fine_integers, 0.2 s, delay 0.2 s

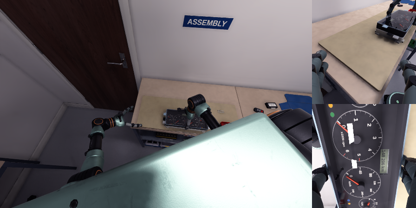R 346 -336 55, 0 0 -100, 89 -46 0, 117, tips 0 -67 146, 12 67 147, -12 67 147. L 478 -4 78, 15 -89 -42, -99 -16 0, 126, tips 0 75 145, 12 -74 147, -12 -74 147. Base. Head -20 60. Camera 114 -23 828, 47 -17 -87, -34 -94 0
34603,-33550,5522,26827,16286,13,11654,0,-6701,14580,1152,6663,14674,-1151,6662,14672,47777,-446,7790,16672,-14183,10632,12610,0,7489,14524,1152,-7408,14653,-1151,-7408,14653,0,0,0,-3500,10456

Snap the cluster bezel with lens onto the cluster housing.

34619,-33478,6568,26869,16301,-23,12286,0,-7150,14553,1151,6891,14668,-1151,6892,14665,47799,-498,7806,16677,-14191,10622,12610,0,7521,14512,1152,-7409,14653,-1151,-7409,14653,29,1,2,-3487,10458
